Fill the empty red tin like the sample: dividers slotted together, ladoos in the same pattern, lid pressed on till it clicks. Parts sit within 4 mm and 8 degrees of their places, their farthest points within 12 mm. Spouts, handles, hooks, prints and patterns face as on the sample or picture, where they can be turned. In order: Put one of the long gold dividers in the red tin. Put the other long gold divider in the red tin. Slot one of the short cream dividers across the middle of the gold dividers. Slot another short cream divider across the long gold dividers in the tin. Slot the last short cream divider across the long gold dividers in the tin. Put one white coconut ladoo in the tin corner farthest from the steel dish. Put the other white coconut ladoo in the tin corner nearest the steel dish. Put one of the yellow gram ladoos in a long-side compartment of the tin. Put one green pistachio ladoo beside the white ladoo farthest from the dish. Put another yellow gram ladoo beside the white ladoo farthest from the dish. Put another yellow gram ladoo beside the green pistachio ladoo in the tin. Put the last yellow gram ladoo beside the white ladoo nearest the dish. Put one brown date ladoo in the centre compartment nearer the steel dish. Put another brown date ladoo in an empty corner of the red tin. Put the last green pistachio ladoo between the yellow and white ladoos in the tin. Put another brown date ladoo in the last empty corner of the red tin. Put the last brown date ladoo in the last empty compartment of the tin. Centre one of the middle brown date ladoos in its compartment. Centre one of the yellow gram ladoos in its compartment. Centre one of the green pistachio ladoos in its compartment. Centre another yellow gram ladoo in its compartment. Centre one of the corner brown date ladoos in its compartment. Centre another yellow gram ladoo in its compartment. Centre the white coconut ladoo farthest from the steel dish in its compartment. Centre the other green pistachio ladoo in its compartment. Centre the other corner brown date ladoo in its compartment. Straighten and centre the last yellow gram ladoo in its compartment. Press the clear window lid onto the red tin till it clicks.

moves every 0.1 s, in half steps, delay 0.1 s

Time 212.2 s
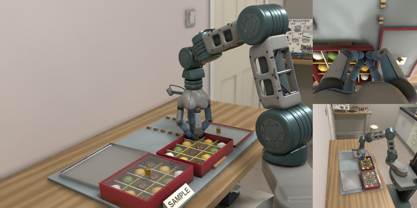C517 R528613526500600500599500515012t500485657i516500658m500516658r485500658e567520472

Rm500499500
Ri499500500
R500498500t500494500i505500500m500506500r494500500
R500482500t500491500i509500500m500509500r491500500
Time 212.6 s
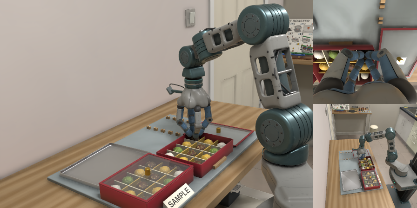C517 R528613526500600500599500515012t500484658i516500658m500516658r484500658e567520472

R505466505
R526464523
R549472545
R567484561e526510527
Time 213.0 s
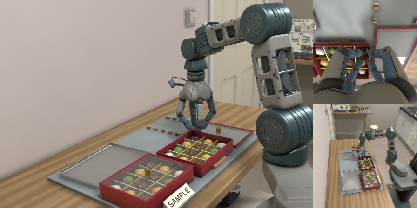C517 R532607530500600500599500515029t500476658i524500658m500524658r476500658e568520472

R572494568e529512537
R572500568
R564502560
R546508541
